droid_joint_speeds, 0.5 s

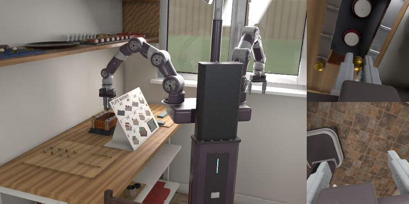R joints 47 13 16 107 0 44 -47, 304 -451 235, 0 0 -100, 0 -100 0, 94. L joints 56 32 20 87 0 40 -79, 307 551 153, 1 1 -100, -40 -92 -1, 18. Torso joints 731. Base. Camera -1657 614 717, 95 -17 -26, -17 -98 2

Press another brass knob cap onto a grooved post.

[0.00, 0.00, 0.00, 0.00, 0.00, 0.00, 0.00, 0.00, 0.27, -0.06, 0.13, 0.17, 0.02, -0.22, -0.56, 1.00, 0.000, 0.000, 0.000, 0.000]
